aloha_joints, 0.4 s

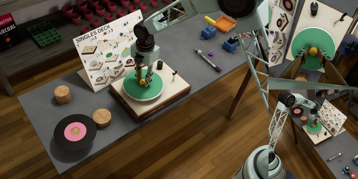R joints -15 34 103 0 44 90, 757 193 132, 0 0 -100, -97 -26 0, 42. Torso joints 159. Camera 0 806 1207, 52 -38 -76, -58 -81 1
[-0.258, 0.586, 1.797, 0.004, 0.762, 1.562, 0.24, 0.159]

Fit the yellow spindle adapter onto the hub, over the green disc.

[-0.258, 0.586, 1.798, 0.004, 0.760, 1.562, 0.33, 0.159]
